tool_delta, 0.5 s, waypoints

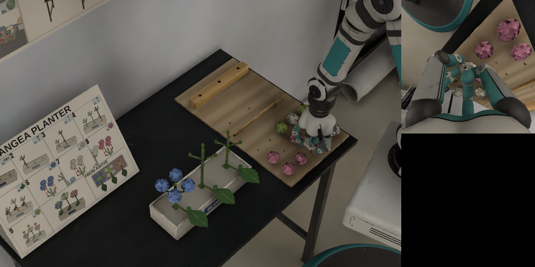R 329 1485 1228, 0 100 0, -58 0 81, 33, tips 0 -24 147, -11 5 125, 16 23 147, 12 -18 99, -24 -8 147. Base. Camera 1545, 0 76 65, 100 0 0

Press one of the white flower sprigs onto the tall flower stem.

R653494389500500481485t500500500i499500499m496496498r499501503l505503498 B500500500
